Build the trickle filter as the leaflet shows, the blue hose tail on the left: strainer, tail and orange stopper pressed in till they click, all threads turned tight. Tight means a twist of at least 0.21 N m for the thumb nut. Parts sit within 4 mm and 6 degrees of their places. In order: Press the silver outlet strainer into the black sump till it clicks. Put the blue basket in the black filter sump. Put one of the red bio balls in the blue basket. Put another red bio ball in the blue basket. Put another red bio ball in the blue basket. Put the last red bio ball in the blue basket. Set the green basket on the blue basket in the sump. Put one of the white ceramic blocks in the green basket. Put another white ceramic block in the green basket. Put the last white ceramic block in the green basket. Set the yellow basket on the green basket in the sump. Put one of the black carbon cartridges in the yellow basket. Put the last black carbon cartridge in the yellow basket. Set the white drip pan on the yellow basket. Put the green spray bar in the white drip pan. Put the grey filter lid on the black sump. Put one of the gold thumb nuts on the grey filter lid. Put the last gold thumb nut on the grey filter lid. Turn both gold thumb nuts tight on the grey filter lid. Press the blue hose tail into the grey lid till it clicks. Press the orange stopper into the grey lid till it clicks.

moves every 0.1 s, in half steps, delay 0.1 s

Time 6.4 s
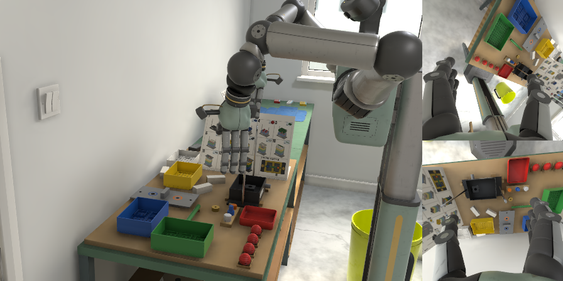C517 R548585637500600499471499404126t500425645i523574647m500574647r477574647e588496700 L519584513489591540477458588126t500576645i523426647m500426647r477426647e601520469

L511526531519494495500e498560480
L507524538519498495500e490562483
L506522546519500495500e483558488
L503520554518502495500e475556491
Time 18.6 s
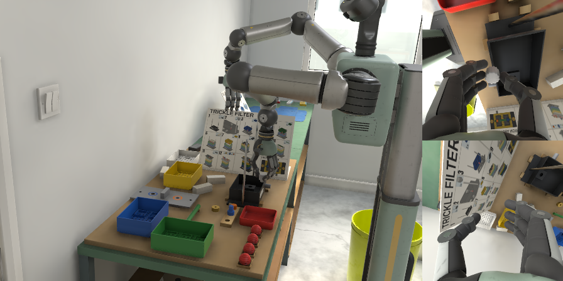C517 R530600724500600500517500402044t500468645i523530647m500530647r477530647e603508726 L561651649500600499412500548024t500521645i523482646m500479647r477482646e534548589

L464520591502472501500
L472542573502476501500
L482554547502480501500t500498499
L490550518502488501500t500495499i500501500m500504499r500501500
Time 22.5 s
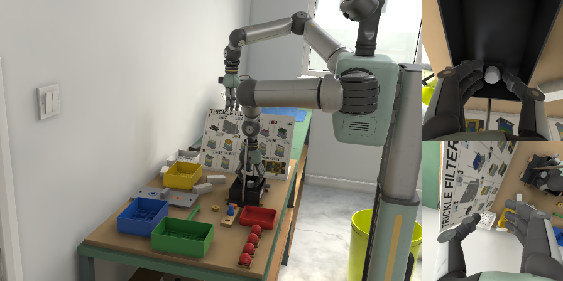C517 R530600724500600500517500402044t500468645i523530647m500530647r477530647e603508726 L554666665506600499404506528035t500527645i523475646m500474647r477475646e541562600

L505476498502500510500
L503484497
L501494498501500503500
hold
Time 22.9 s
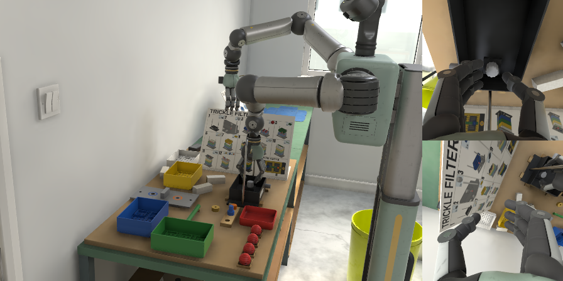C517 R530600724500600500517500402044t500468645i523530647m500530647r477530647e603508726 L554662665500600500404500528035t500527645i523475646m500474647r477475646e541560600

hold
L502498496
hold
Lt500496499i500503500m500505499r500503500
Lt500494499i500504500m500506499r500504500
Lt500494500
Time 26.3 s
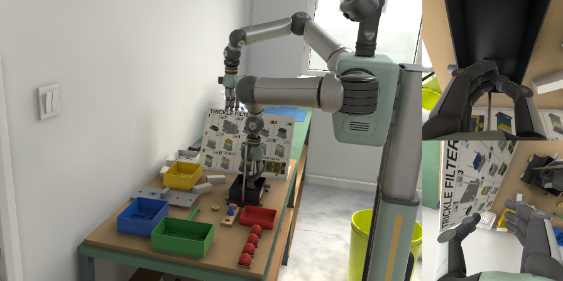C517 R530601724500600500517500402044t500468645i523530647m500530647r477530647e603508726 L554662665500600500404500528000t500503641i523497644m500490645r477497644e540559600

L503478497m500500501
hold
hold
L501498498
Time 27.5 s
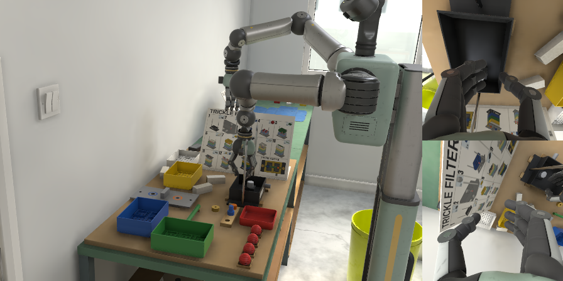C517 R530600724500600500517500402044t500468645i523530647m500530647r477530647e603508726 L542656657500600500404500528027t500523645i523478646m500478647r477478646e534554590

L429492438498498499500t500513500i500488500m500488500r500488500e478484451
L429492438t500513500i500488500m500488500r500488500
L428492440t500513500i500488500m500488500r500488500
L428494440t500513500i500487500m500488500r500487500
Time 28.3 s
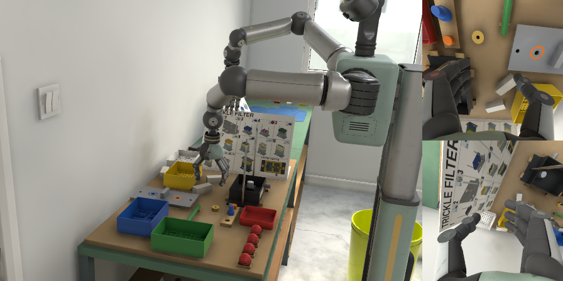C517 R530600723500600500517500402044t500468645i523530647m500530647r477530647e603508726 L508653631500600500404501527086t500553645i523448647m500448647r477448647e526549565

L429492438t500513500i500488500m500488500r500488500
L427492438t500512500i500488500m500488500r500488500
L427492438t500512500i500488500m500488500r500489500
L429492438t500510500i500491500m500491500r500491500
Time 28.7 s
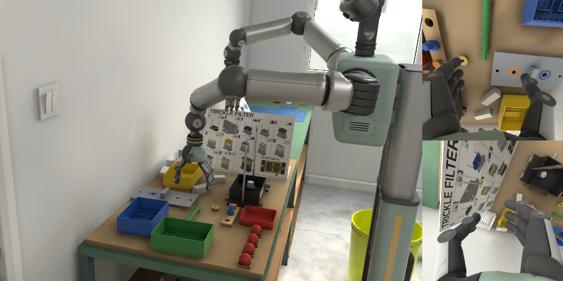C517 R530600724500600500517500402044t500468645i523530647m500530647r477530647e604508726 L494652619500600499404500526112t500565646i523435647m500435647r477435647e525548560

L428492440
L430492441t500504499m500498500r500498500e500496504
L429492438e502502512
L428490440499498502500
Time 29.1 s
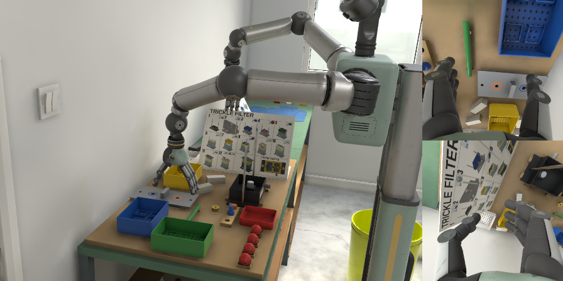C517 R530600723500600500517500402044t500468645i523530647m500530647r477530647e604508726 L476650605500600500404501526126t500575645i523426647m500426647r477426647e525547558

L431494439
L432500442
L435510443
L449520456
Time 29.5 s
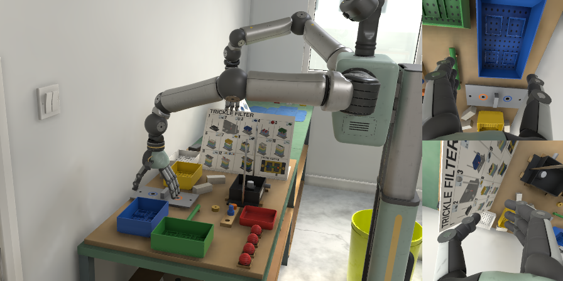C517 R530600723500600500517500402044t500468645i523530647m500530647r477530647e604508726 L462650594501600500403501525126t500575645i523426647m500426647r477426647e525551562

L476526481
L498524495
L506514496
hold
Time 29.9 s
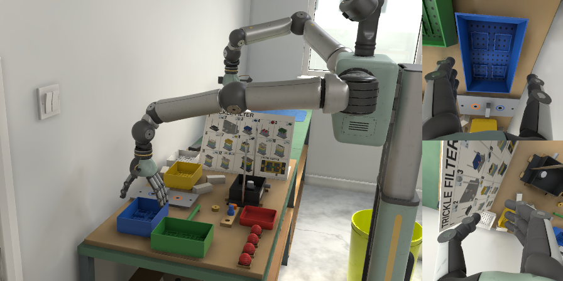C517 R530600724500600500517500402044t500468645i523530647m500530647r477530647e604508727 L455656589501600500403501525126t500575645i523426647m500426647r477426647e528562571

hold
hold
hold
hold
L509498495
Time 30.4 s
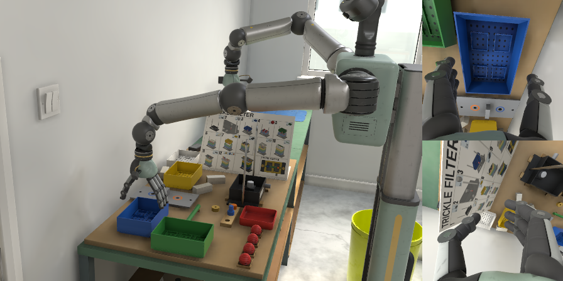C517 R530600723500600500517500402044t500468645i523530647m500530647r477530647e604508727 L454656589500600500403500525126t500575645i523426647m500426647r477426647e528562571

L511498494
hold
hold
L506496496
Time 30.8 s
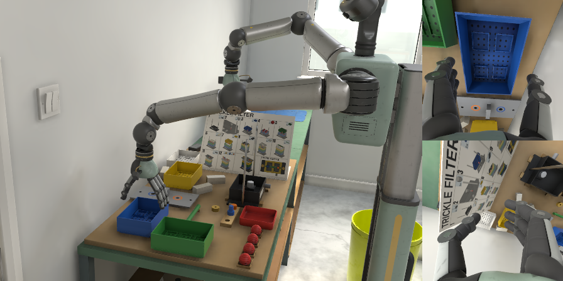C517 R530600723500600500517500402044t500468645i523530647m500530647r477530647e604508727 L455656588500600500403500525126t500575645i523426647m500426647r477426647e527561570

hold
L508504497
L509516495503498499500
L509526495
L507534499
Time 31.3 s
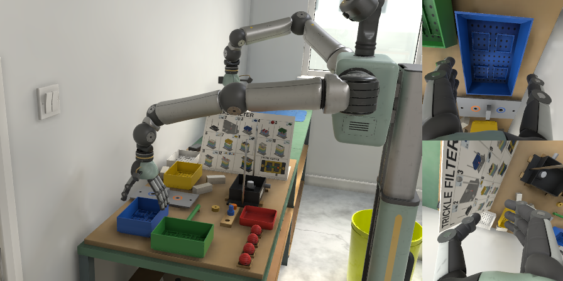C517 R530600723500600500517500402044t500468645i523530647m500530647r477530647e604508727 L455659588501600500403501524126t500575645i523426647m500426647r477426647e528564570

L506534501
L507528499
L506516496
L508506497
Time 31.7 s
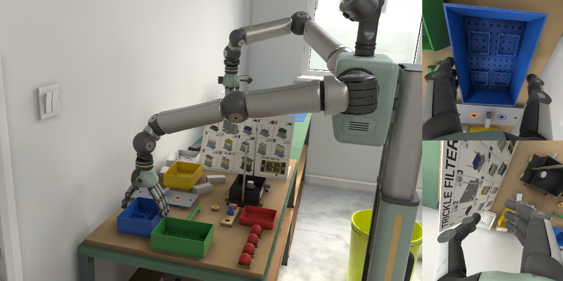C517 R530600723500600500517500402044t500468645i523530647m500530647r477530647e604508726 L456665588501600500403501524126t500575645i523426647m500426647r477426647e529569572

hold
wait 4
L506496496
hold
hold
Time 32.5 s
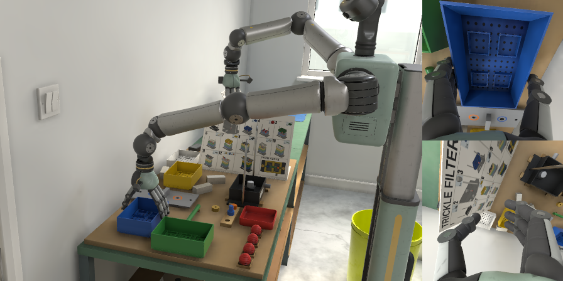C517 R530600723500600500517500402044t500468645i523530647m500530647r477530647e604508727 L456666588501600501403501524126t500575645i523426647m500426647r477426647e529570572

L505496498t500499500
Lt500496500i500504500m500504500r500504500
Lt500493500i500508500m500508500r500507500
Lt500490500i500510500m500510500r500510500
Lt500494501i500500501m500499500r500500501
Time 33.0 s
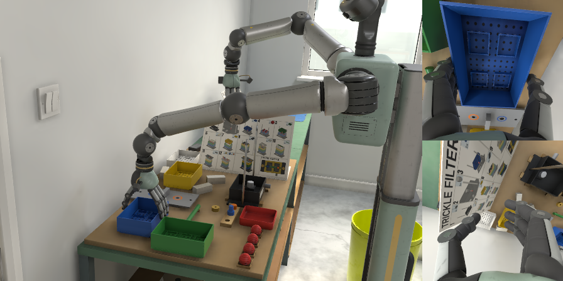C517 R530600723500600500517500402044t500468645i523530647m500530647r477530647e604508726 L456666588501600501403501524121t500570645i523432647m500432647r477431647e529570572

Lt500484505i500504503m500504503r500505503
Lt500467506i500514505m500514505r500514505
Lt500455503i500523505m500523505r500523505
L508500497501500498500
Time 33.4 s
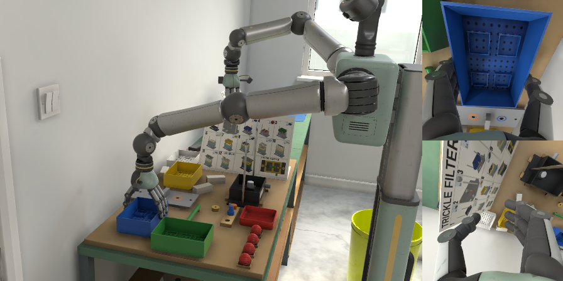C517 R530600723500600500517500402044t500468645i523530647m500530647r477530647e604508726 L455666588500600501403500524116t500565647i523432648m500432648r477432648e529570572

L509490495t500456499i500524503m500524503r500524503
L507474494
L510446498
L519420502e478422464
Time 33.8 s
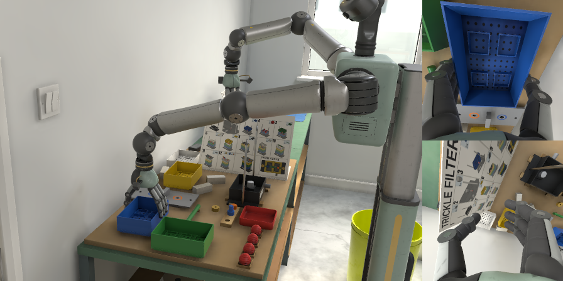C517 R530600723500600500517500402044t500468645i523530647m500530647r477530647e603508726 L455664588501600501403501524114t500565647i523433648m500433648r477433648e529568572

L537406514
L560412528
L571422542
L575430548
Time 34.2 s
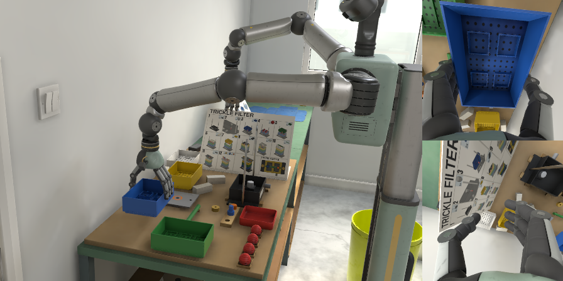C517 R530600723500600500517500402044t500468645i523530647m500530647r477530647e604508727 L462646592500600501403500524114t500564647i523433648m500433648r477433648e525549558

L575434548
L576434551
L574432550e510446502
L575434548e512442512
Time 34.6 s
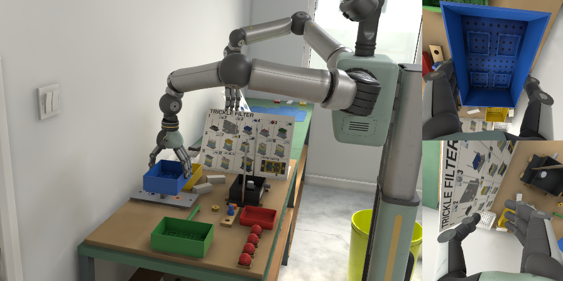C517 R530600723500600500517500402044t500468645i523530647m500530647r477530647e604508726 L479629604500600501403500525114t500564647i523433648m500433648r477433648e526534550

L575432548501502498500e515440515
L574432550e517444521
L574432550e521440527
L574432550e524442530
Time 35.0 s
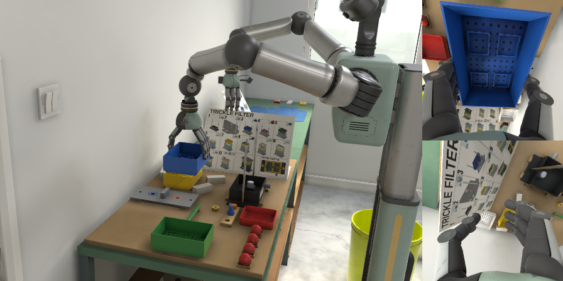C517 R530600723500600500517500402044t500468645i523530647m500530647r477530647e603508726 L495615615500600501403500525114t500564647i523433648m500433648r477433648e531520553

L571434548500502500500e524450530
L573434547e529446532
L575432548e531448535
L573434547e531454535
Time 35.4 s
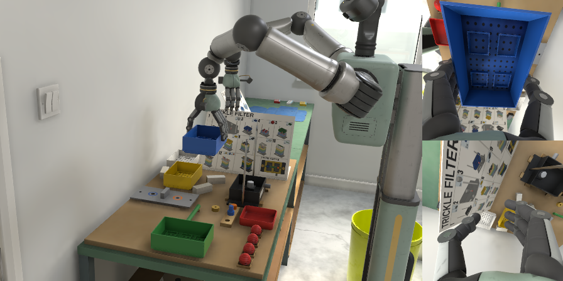C517 R530600723500600500517500402044t500468645i523530647m500530647r477530647e603508726 L508603625500600500403500526114t500564647i523433648m500433648r477433648e535511557

L576440551501502498500e535454539
L579450554e535460546
L582462558t500458500i500525504m500524504r500525504e527476549
L587472562e524486554
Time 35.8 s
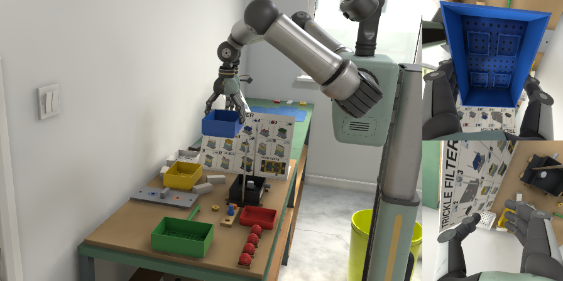C517 R530600723500600500517500402044t500468645i523530647m500530647r477530647e603508726 L524591636500600500404500527114t500564647i523433648m500433648r477433648e542501564

L586488559500502500500
L585504561
L575532552
L560562542
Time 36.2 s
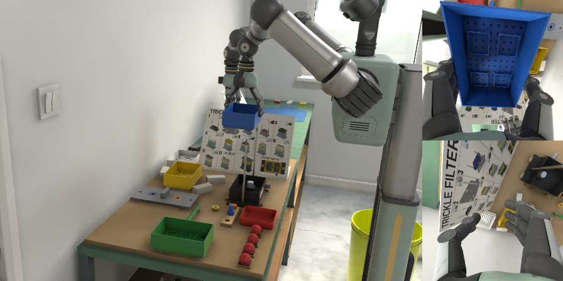C517 R530600724500600500517500402044t500468645i523530647m500530647r477530647e603508726 L545589652500600500404500528114t500564647i523433648m500433648r477433648e548500579

L541584527
L521600511
L508606501
L503606497
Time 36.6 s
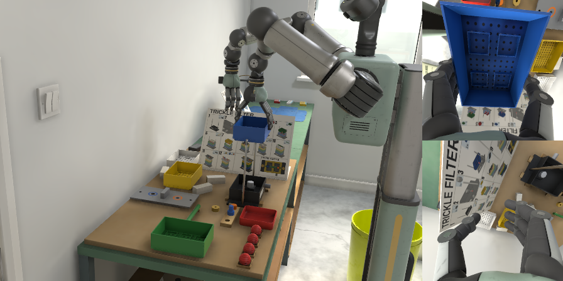C517 R530600724500600500517500402044t500468645i523530647m500530647r477530647e603508726 L552605657500600500404500528114t500564647i523433648m500433648r477433648e545509586

L502602496
L502606496
L502606495
L502598496
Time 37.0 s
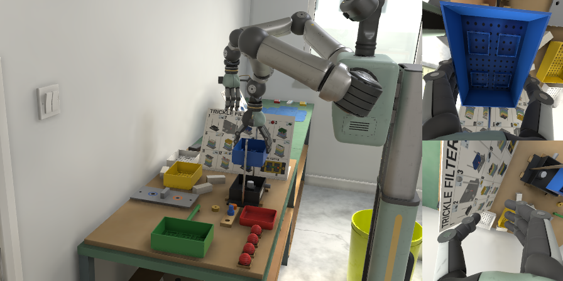C517 R530600723500600500517500402044t500468645i523530647m500530647r477530647e603508726 L552629657500600500404500528114t500564647i523433648m500433648r477433648e540524591

L502582496
L500556496
L502528496
L502508496
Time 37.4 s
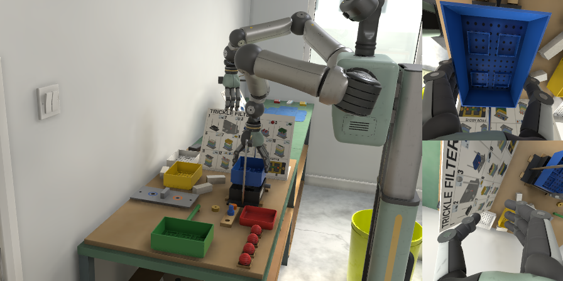C517 R530600724500600500517500402044t500468645i523530647m500530647r477530647e603508726 L552648657500600500404500528114t500564647i523433648m500433648r477433648e539536595

hold
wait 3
L501498498
L498498499
hold
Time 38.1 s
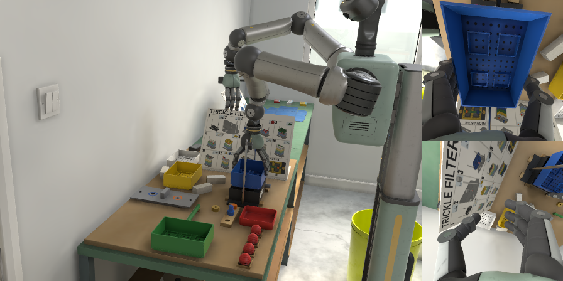C517 R530600724500600500517500402044t500468645i523530647m500530647r477530647e603508726 L552649657500600500404500528114t500564647i523433648m500433648r477433648e538537595

hold
hold
L501506498499502502500
L501516498498502504500
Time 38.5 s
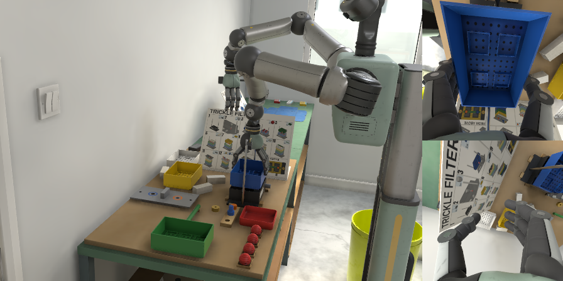C517 R530600724500600500517500402044t500468645i523530647m500530647r477530647e603508726 L552649657500600500404500528114t500564647i523433648m500433648r477433648e538537595

L503520499
L501514498
L502508496
hold
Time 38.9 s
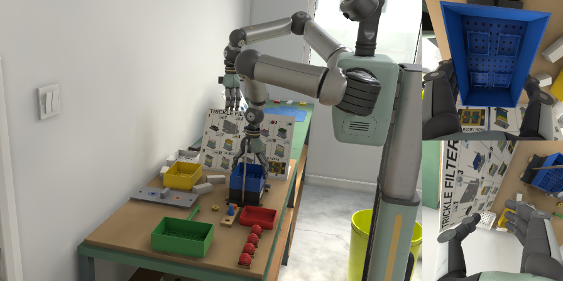C517 R530600724500600500517500402044t500468645i523530647m500530647r477530647e603508726 L552653657499600499404499529114t500564647i523433648m500433648r477433648e539540597

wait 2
Lt500469502i500519504m500518504r500519504
Lt500490502i500506502m500506502r500506502
Lt500501500i500499500m500499500r500499500
hold
Li500499500m500499500r500499500
Lt500500501
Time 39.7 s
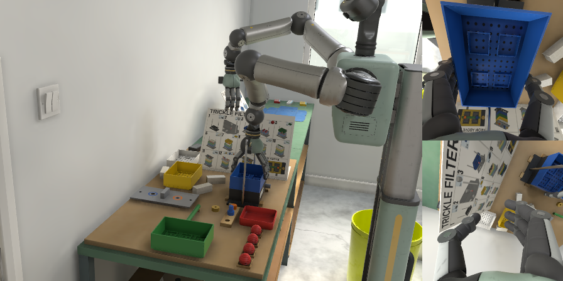C517 R530600724500600500517500402044t500468645i523530647m500530647r477530647e603508726 L552653657499600499404499529119t500567646i523430647m500430647r477430647e539540597

L501498498t500502501i500498501m500498501r500498501
hold
Lt500502501
Li500501500m500501500r500501500
L501496498t500499500i500502500
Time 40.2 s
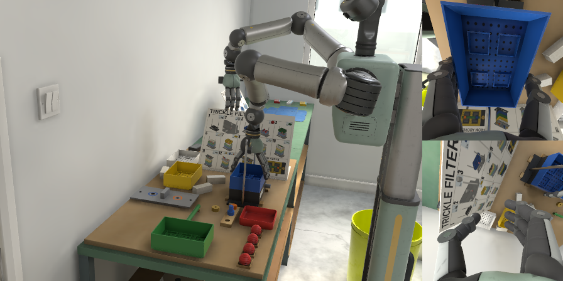C517 R530600723500600500517500402044t500468645i523530647m500530647r477530647e603508726 L552653657499600499404499529125t500571647i523428648m500428648r477428648e539540597

L501484498t500499500
L502470496
L502462496
L501462498t500503499i500499500m500499500r500499500
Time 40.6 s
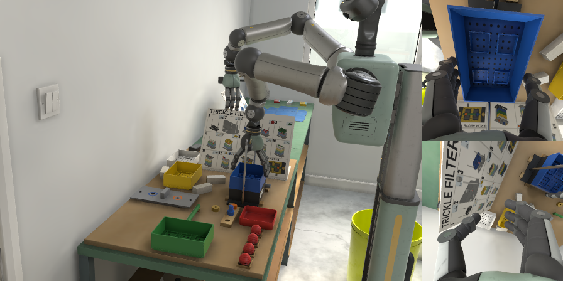C517 R530600724500600500517500402044t500468645i523530647m500530647r477530647e603508726 L552648657499600499404499529123t500569647i523430648m500429648r477429648e539536596

L503476499t500504498i500497499m500499499r500499499e504482500
Lt500504498i500498499m500499499r500499499
Lt500503499m500499499r500499499
Lt500502499
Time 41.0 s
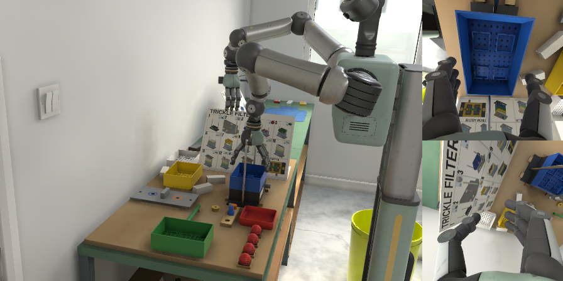C517 R530600724500600500517500402044t500468645i523530647m500530647r477530647e603508726 L552645657499600499404499529126t500573646i523428647m500429647r477429647e539534595

L502498495t500499500m500501500r500501500
L510492487t500495500i500504500m500505500r500505500
L521482476t500492500i500507500m500508500r500508500
L535470459t500490500i500510500m500510500r500510500
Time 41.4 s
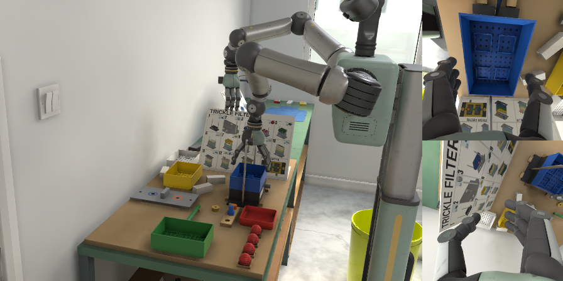C517 R530600724500600500517500402044t500468645i523530647m500530647r477530647e603508726 L554644655499600499404499529119t500569646i523432647m500433647r477433647e539532594

L546464439t500490499i500510499m500510499r500510499
L550468426501500498500t500492499i500510499m500511499r500511499
L549476419t500494499i500510499m500511499r500511499
L542490414t500495500i500510500m500511500r500511500e485486454
